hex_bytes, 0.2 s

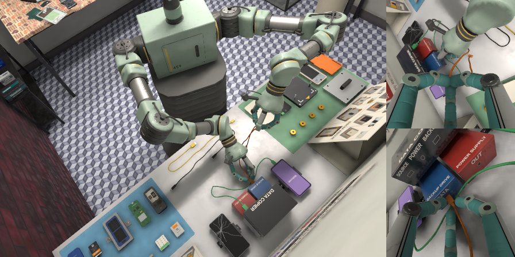R 97 1037 334, 44 55 -71, -54 79 29, 19, tips 0 -17 147, 16 9 147, -15 9 147. L 134 851 452, -29 86 -41, -52 22 82, 0, tips 0 7 133, 7 -4 133, -7 -4 134. Base. Camera 1873, -11 87 48, 99 12 0

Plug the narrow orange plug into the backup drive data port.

8247C77527A27EB7F2C608007CD8008238148007D8815800800800800800800800FFB800800800800800800800800800800800800
